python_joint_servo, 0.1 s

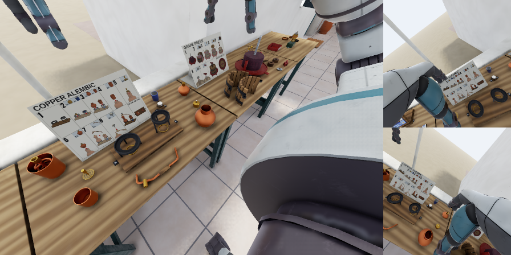R joints 16 80 59 128 92 -104 30, 440 -486 519, 0 1 -100, 100 0 0, 119, tips 21 -14 152, 30 130 154, 6 130 155. L joints 126 18 -62 112 71 -115 83, 594 -94 548, 0 0 -100, -100 0 0, 119, tips 21 14 152, 30 -130 154, 6 -130 154. Torso joints 457. Base. Head -47 50. Camera 181 -59 630, 44 -46 -77, -73 -69 0
right.servo_j([0.278, 1.392, 1.030, 2.233, 1.604, -1.808, 0.524])
right.gripper.move(0.119)
right.move_thumb(0.021, -0.014, 0.152)
right.move_index(0.030, 0.130, 0.154)
right.move_middle(0.006, 0.130, 0.155)
left.servo_j([2.193, 0.313, -1.088, 1.951, 1.246, -2.011, 1.455])
left.gripper.move(0.119)
left.move_thumb(0.021, 0.014, 0.152)
left.move_index(0.030, -0.130, 0.154)
left.move_middle(0.006, -0.130, 0.154)
torso.move(0.457)
base.move(0.000, 0.000, 0.000)
head.move(-0.812, 0.880)

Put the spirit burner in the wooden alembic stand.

right.servo_j([0.277, 1.399, 1.027, 2.234, 1.605, -1.804, 0.530])
left.servo_j([2.192, 0.319, -1.087, 1.953, 1.244, -2.009, 1.453])
base.move(-0.040, -0.025, -0.094)
